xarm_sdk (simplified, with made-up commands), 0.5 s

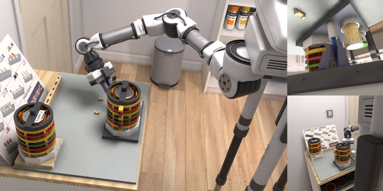R 661 -172 99, -57 32 -76, -50 -87 0, 12. Base. Camera 512 894 1005, 2 -77 -64, -99 -9 8
arm.set_servo_cartesian([660.8, -172.3, 98.9, 180.0, 40.8, -29.9])
arm.set_gripper_position(93)
base.move(0.0, 0.0, 0.0)

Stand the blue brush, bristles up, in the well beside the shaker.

arm.set_servo_cartesian([672.6, -179.2, 106.1, 179.9, 40.8, -29.9])
arm.set_gripper_position(200)
